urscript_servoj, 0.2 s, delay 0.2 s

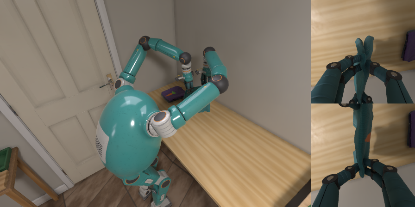R joints 129 42 -79 69 110 -99 -15, 558 -47 1042, -3 1 -100, 30 95 0, 3, tips 0 -14 145, 12 6 146, -12 6 146. L joints 157 45 -108 101 -52 70 146, 436 -7 1042, 9 -2 -100, 31 95 1, 2, tips 0 11 145, 12 -10 146, -12 -6 147. Torso joints 405. Base. Camera -212 -719 1654, 38 71 -59, 83 -54 -12
servoj([2.2588, 0.7301, -1.3870, 1.2043, 1.9139, -1.7272, -0.2679]) # right
rq_move(250) # right
set_thumb([0.000, -0.014, 0.145]) # right
set_index([0.012, 0.006, 0.146]) # right
set_middle([-0.012, 0.006, 0.146]) # right
servoj([2.7397, 0.7799, -1.8832, 1.7663, -0.9010, 1.2245, 2.5528]) # left
rq_move(251) # left
set_thumb([0.000, 0.011, 0.145]) # left
set_index([0.012, -0.010, 0.146]) # left
set_middle([-0.012, -0.006, 0.147]) # left
set_torso([0.405])
set_base([0.000, 0.000, 0.0000])

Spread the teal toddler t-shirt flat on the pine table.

servoj([2.2589, 0.7309, -1.3866, 1.2061, 1.9142, -1.7270, -0.2665]) # right
rq_move(255) # right
set_thumb([0.000, 0.015, 0.128]) # right
set_index([0.012, -0.016, 0.134]) # right
set_middle([-0.012, -0.017, 0.134]) # right
servoj([2.7406, 0.7797, -1.8831, 1.7669, -0.9010, 1.2253, 2.5534]) # left
rq_move(255) # left
set_thumb([0.000, -0.017, 0.127]) # left
set_index([0.012, 0.013, 0.135]) # left
set_middle([-0.012, 0.019, 0.134]) # left
set_base([0.000, -0.001, 0.1496])
